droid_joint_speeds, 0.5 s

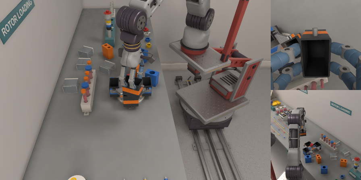R joints -26 35 77 1 67 -14, 869 282 243, 0 1 -100, 77 63 1, 42, tips 18 -29 146, 18 29 146, -18 29 146, -18 -29 146. Torso joints 376. Base. Camera 1157 858 785, -34 -65 -68, -89 46 0

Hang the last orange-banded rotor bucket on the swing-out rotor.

[0.30, -0.41, 0.68, 0.00, -0.27, -0.76, 0.79, 0.000, 0.000, 0.000, 0.000, 0.000, 0.000, 0.000, 0.000, 0.000, 0.000, 0.000, 0.000, 0.000, 0.000, 0.000, 0.000]
